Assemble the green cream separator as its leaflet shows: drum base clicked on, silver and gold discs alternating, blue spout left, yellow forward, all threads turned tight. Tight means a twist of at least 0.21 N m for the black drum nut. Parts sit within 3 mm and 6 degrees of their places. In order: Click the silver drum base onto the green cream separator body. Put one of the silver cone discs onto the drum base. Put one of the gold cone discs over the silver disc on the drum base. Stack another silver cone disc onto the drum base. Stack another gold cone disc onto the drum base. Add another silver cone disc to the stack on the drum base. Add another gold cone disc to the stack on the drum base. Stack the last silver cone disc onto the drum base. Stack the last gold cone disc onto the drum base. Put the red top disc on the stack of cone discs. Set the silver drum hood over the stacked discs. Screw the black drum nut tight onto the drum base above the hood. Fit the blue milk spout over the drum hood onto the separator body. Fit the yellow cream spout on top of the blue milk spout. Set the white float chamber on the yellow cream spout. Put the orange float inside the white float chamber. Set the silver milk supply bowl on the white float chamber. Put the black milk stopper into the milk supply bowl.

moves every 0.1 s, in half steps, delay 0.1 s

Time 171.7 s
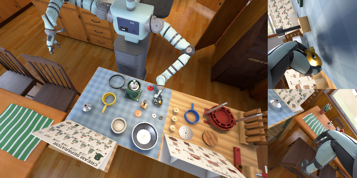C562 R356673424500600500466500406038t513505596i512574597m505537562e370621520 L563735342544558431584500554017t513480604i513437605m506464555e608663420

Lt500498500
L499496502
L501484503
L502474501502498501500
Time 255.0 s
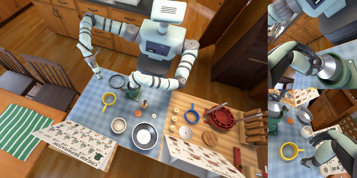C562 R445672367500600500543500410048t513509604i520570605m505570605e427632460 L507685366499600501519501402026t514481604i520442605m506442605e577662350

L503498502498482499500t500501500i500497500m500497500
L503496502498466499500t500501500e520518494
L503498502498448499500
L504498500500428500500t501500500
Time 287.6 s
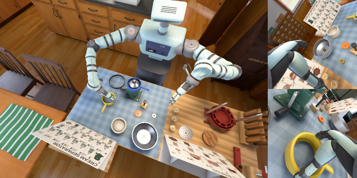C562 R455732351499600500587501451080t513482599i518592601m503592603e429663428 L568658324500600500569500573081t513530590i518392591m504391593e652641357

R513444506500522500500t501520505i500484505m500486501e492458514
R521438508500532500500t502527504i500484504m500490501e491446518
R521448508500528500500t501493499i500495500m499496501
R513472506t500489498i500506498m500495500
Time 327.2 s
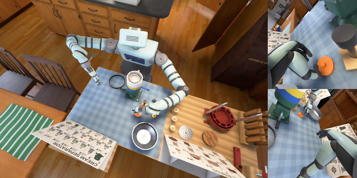C562 R433693374500600500557500418080t513470590i518608591m503609593e382670452 L516729320500600500599500483016t514481591i514440592m505464563e599697353

L503506502
L503516502500498500500
L502526504
L501534503
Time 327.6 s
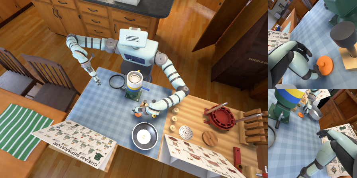C562 R433693374500600500557500418080t513470590i518608591m503609593e382670452 L516731320500600500599500484016t514481591i514440592m505464563e599698353

L502534501
L502530501
L501520503
L501512503
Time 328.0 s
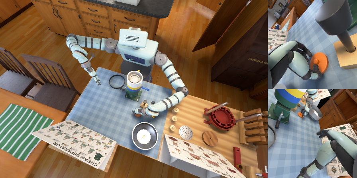C562 R433693374500600500557500418080t513470590i518608591m503609593e382670452 L516739320500600500599500484016t514481591i514440592m505464563e599702354

hold
hold
Lt500497500i500503500
Lt501495500i501505500
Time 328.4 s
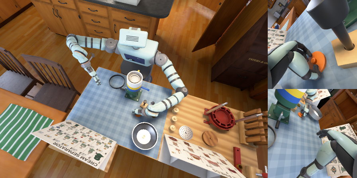C562 R433693374500600500557500418080t513470590i518608591m503609593e382670452 L516741320500600500599500484016t514481591i514440591m505464563e599703354

hold
Li501505501
Lt500498500i500504501
Lt500503500i500505500
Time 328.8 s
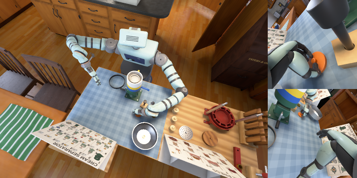C562 R433693374500600500557500418080t513470590i518608591m503609593e382670452 L516741320500600500599500484009t515477591i515446592m505464563e599703354

Li500505500
Li501505500
Li501505500
Li501505500
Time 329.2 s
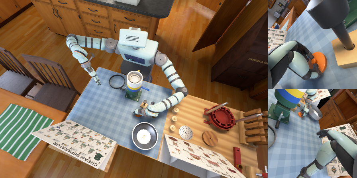C562 R433693374500600500557500418080t513470590i518608591m503609593e382670452 L516741320500600500599500484009t514479591i516452591m505464563e599703354

Li500505500
Lt500499500i499500500
Lt500496499i500501499m500500499
Lt500493498i501503498m500500497
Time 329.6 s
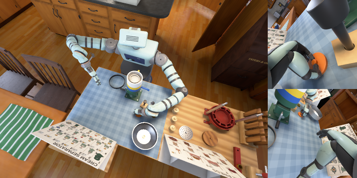C562 R433693374500600500557500418080t513470590i518608591m503609593e382670452 L516741320500600500599500484007t514479591i516455592m505464563e599703354

Li501505497
L501490503t500494498i501507497m500500497
L501482503i501507497m500500497
L500472500
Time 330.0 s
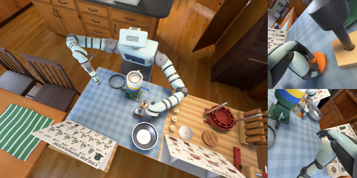C562 R433693374500600500557500418080t513470590i518608591m503609593e382670452 L516740320500600500599500484004t515475591i515454592m505463559e599702354

L502460501m500500497
L501436503500498500500
L501412503500496500500
L499398509500496500500i501508495m500500498
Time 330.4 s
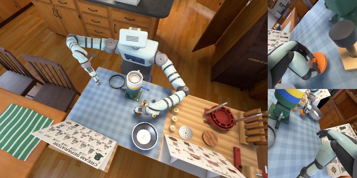C562 R433693374500600500557500418080t513470590i518608591m503609593e382670452 L516729320500600500599500485004t514475591i516454593m505463556e599698353

L499392513500496500500
L497390520500494500500
L495392527500494500500m500499498
L495394535500494500500e490442501
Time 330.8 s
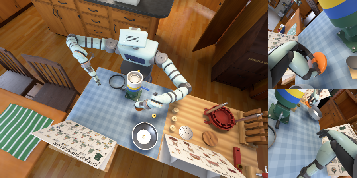C562 R433693374500600500557500418080t513470590i518608591m503609593e382670452 L515706323500600500599500489004t514475591i515454593m505463555e598686353

L493394541500494500500e491444504
L493396541500496500500e486448503
L492396542500496500500
L491398544502494501500
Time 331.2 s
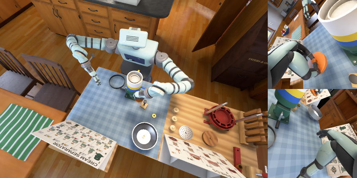C562 R433693374500600500557500418080t513470590i518608591m503609593e382670452 L514683331500600499600500493004t514475591i515454592m505462553e597673354

L490404550502494501500
L487424570500496500500
L484450589500496500500
L482476600500494500500
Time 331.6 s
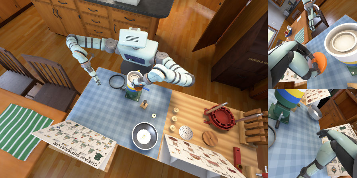C562 R433693374500600500557500418080t513470590i518608591m503609593e382670452 L511665345500600499600500497004t514475591i515454592m505462553e593662355

L480494600502494501500
L485518580502496501500
L490540553
L495544527
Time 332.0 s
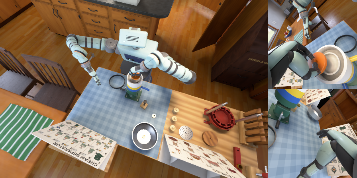C562 R433693374500600500557500418080t513470590i518608591m503609593e382670452 L507666364500600499600500501004t514475591i515454592m505462553e593657358

L499538509
L502520504
hold
hold
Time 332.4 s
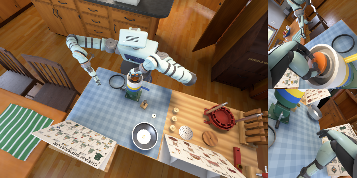C562 R433693374500600500557500418080t513470590i518608591m503609593e382670452 L506673366500600500600500501004t514475591i515454592m505462553e595661357

hold
hold
hold
L502500501
L502500501
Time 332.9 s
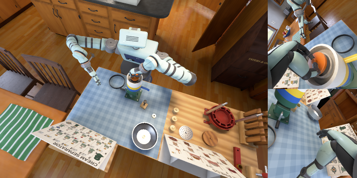C562 R433693374500600500557500418080t513470590i518608591m503609593e382670452 L506673366500600500600500501004t514475591i515454592m505462553e595661357

hold
Lt499497498
hold
hold
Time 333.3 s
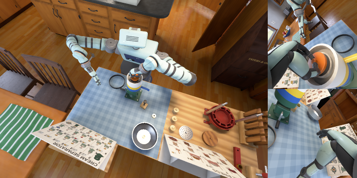C562 R433693374500600500557500418080t513470590i518608591m503609593e382670452 L506674366500600500600500501004t514475591i515454592m505462553e595661357

L502502501502500508500
L503506499503498514500
L503512499
L502518501501500503500
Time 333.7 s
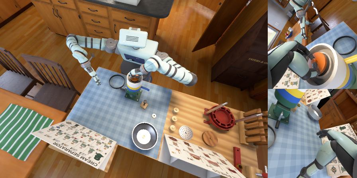C562 R433693374500600500557500418080t513470590i518608591m503609593e382670452 L506675365494600501600506502004t514475591i515454592m505462553e598663357

L499516502
L501510503
L501508503
L502504501
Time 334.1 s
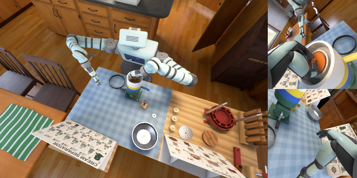C562 R433693374500600500557500418080t513470590i518608591m503609593e382670452 L506679365494600502600506502004t514475591i515454592m505462553e599665357

L502500501i502509494
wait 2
Lt500499499i501505497
L502496501t500500501i500501500
L502492501t500501500i500499500
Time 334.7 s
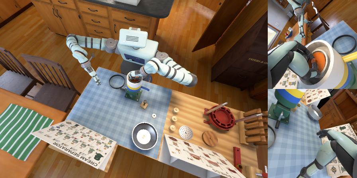C562 R433693374500600500557500418080t513470590i518608591m503609593e382670452 L506679365494600502600506502005t514475591i515454592m505462553e599665357

L502488501t500502500i500498500
L501484503t500502499i500498499
L501476503t500503499i500497499
L501456503t499508499i498489499m500501503
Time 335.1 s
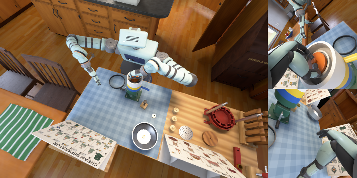C562 R433693374500600500557500418080t513470590i518608591m503609593e382670452 L506677365494600502600506502008t514477591i515451592m505462553e599665357

L502438501t500505500m500501506
L502432501t500502500i499493500m500501506
L502436504t501497500i500498500m500500505
L502460504m500500504
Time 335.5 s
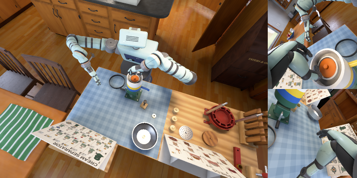C562 R433693374500600500557500418080t513470590i518608591m503609593e382670452 L506664365494600502600506502017t514483590i514441592m505464559e595659358

hold
L502496501t500499500
hold
B500499500
B500491500
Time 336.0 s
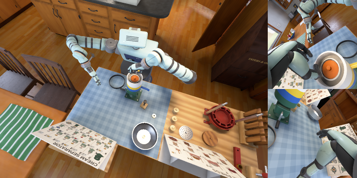C562 R433693374500600500557500418080t513470590i518608591m503609593e382670452 L506661365494600502600506502015t514480590i514441592m505464562e594657358

B500476501
B500461502
B501452502
B501450502
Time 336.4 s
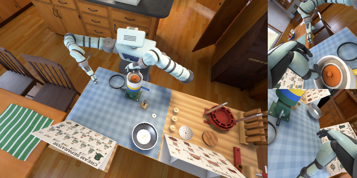C562 R426692376499600500557500418080t513470590i518608591m503609593e374670455 L499661368493600502600507502015t514480590i514441592m505464562e585657361

B501456502
B500469502
B500485501
hold
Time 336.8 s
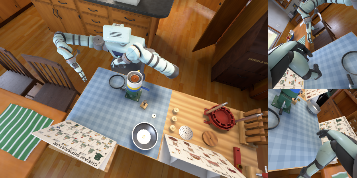C562 R406693383501600500557499418080t513470590i518608591m503609593e356670460 L479661374494600501600506503015t514480590i514441592m505464562e569657368

hold
hold
hold
hold
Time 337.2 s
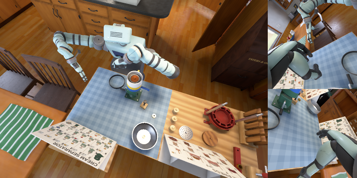C562 R407693382500600500558500418080t513470590i518608591m503609593e355670460 L481661374493600502600507503015t514480590i514441592m505464562e568657368

hold
hold
L520508468500488500500t500502500i500498500
L534518434500474500500t499507500i499494499
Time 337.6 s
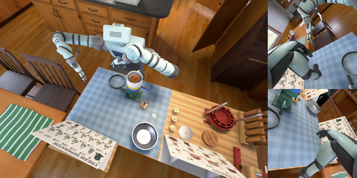C562 R406693383500600500557500418080t513470590i518608591m503609593e355670460 L480661374494600502600506503015t514480590i514441592m505464562e568657368

L542522418498468499500
L545524413499466497500i499496500
L546526411499464497500
L543528412499464497500
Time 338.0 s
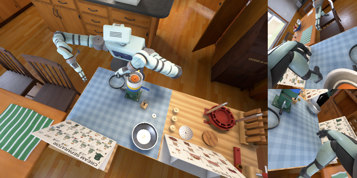C562 R407693382500600500557500418080t513470590i518608591m503609593e355670460 L488666357494600501597505525024t513486590i513436591m505464562e575661370

L542534413499464497500
L541540415498464499500
L543542416498466499500
L543544416499466497500
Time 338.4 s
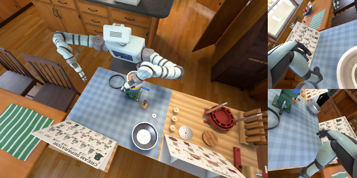C562 R407693382500600500557500418080t513470590i518608591m503609593e355670460 L497674338495600500587504550024t513487590i513435592m505464562e581665372

L540544417499464497500
L540544417498464499500
L540544417498464499500
L540542417499464497500
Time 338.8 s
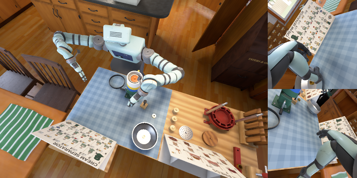C562 R407693382500600500557500418080t513470590i518608591m503609593e355670460 L506685319497600499571503570024t513487590i513435592m505464562e582669372

L540544417499464497500
L540544417499464497500
L540544417498464499500
L539544416498464499500
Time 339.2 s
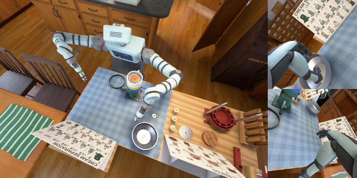C562 R407693382500600500557500418080t513470590i518608591m503609593e355670460 L515695300499600500550501587025t513487590i513435592m505464562e579673369

L538546417498464499500
L537548422498466499500
L532554433500472500500
L525556449500480500500e463522479
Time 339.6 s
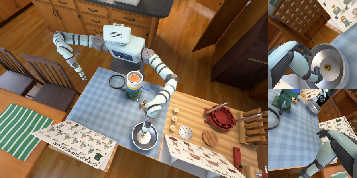C562 R407693382500600500557500418080t513470590i518608591m503609593e355670460 L524705282499600500525500597025t513487590i513435592m505464562e573678364

L511536474498490499500
hold
L499498502498498499500
hold
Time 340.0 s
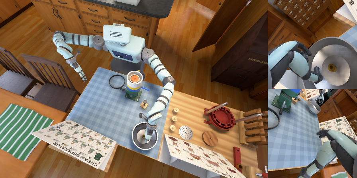C562 R407693382500600500558500418080t513470590i518608591m503609593e355670460 L528714275500600501517499599025t513487590i513435592m505464562e569680362

hold
hold
hold
L500494504
L497494505
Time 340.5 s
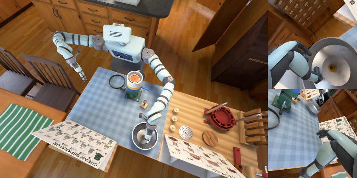C562 R407693382500600500557500418080t513470590i518608591m503609593e355670460 L527714274500600500516500599025t513487590i513435592m505464562e568680361

hold
hold
hold
L500506507
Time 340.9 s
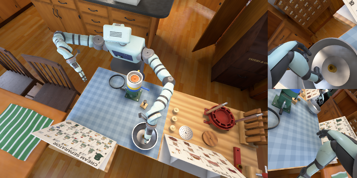C562 R407693382500600500557500418080t513470590i518608591m503609593e355670460 L527713275500600500516500599025t513487590i513435592m505464562e568680361

L499514509
L499526506
L500536504
L500550504
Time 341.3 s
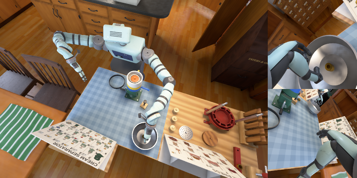C562 R407693382500600500557500418080t513470590i518608591m503609593e355670460 L527718275500600500516500599025t513487590i513435592m505464562e569682362

L501558503
L501560503
L501554503
L501542503
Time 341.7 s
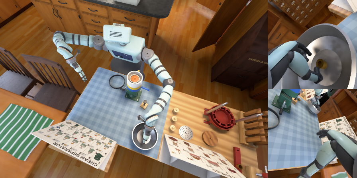C562 R407693382500600500557500418080t513470590i518608591m503609593e355670460 L527731276500600500516500599025t513487590i513435592m505464562e570687362

L501530503
L500520504
L501510503
hold
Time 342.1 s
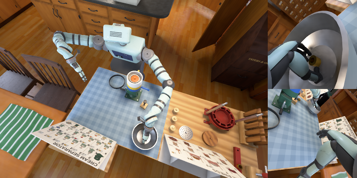C562 R407693382500600500558500418080t513470590i518608591m503609593e355670460 L527738276500600500516500599025t513487590i513435592m505464562e571690362

L499498502
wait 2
Lt500498500i500503500
Lt501496500i501505500
Li501505500
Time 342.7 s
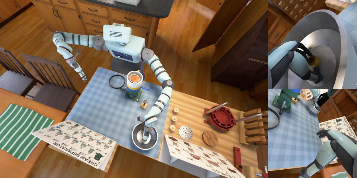C562 R407693382500600500557500418080t513470590i518608591m503609593e355670460 L527739275500600500516500599024t513486590i513436592m505464562e570691362

Lt501496500i501505500
Lt500498500i500505500
Lt500498500i500505500
Lt500497500i500505500
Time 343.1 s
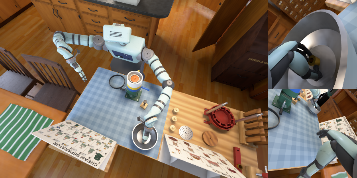C562 R407693382500600500558500418080t513470590i518608591m503609593e355670460 L527739275500600500516500599016t514482590i514442592m505464562e570691362

Lt500496500i500505500
Lt500499500i500501500
Lt500494498i501507496m500500499
Lt501486495i503514492m500500497
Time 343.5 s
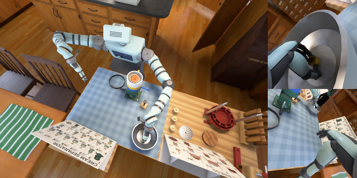C562 R407693382500600500557500418080t513470590i518608591m503609593e355670460 L527739275500600500516500599013t514480591i514445592m505464562e570691362

Lt502481492i504518489
Lm500500497
L501490503t502480491i504520489m500500497
L501480503
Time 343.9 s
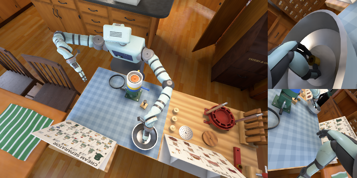C562 R407693382500600500557500418080t513470590i518608591m503609593e355670460 L527739275500600500516500599011t514479591i515446592m505464558e570691362

L501468503t503480490m500500497
L500462504
L500470504
Li504519487m500500498
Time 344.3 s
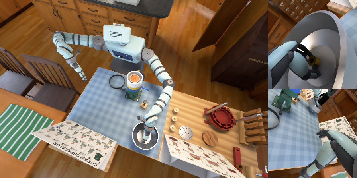C562 R407693382500600500558500418080t513470590i518608591m503609593e355670460 L527733276500600500516500599011t512478592i515447592m505463555e571689362

hold
hold
L498464522500508500500
L493432545500516500500t505480489m500499499e526466514
